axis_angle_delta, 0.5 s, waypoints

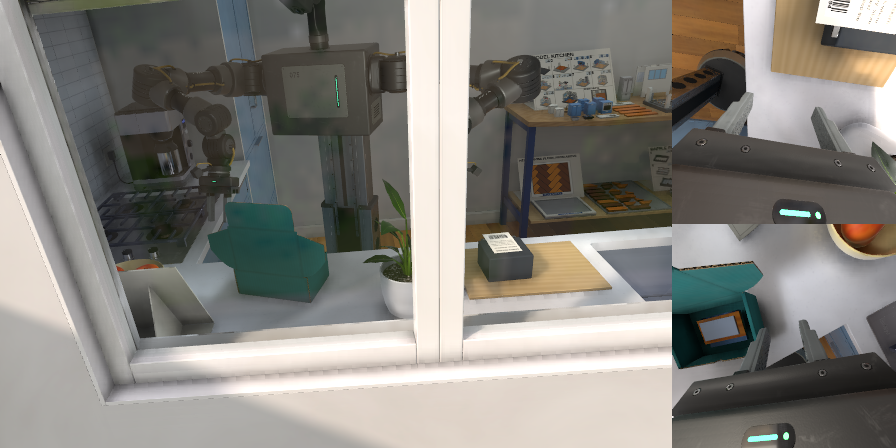R 521 -187 198, 34 -1 -94, -1 -100 0, 40. L 302 446 140, 0 0 -100, 97 23 0, 80. Base. Camera 1636 615 779, -84 -33 -43, -32 94 -9

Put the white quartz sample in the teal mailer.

right position: 0.0 0.0 0.0
left position: -5.9 19.9 -2.9; rotation: -0.03 0.03 1.00 5.2
base: 0.0 0.0 0.0
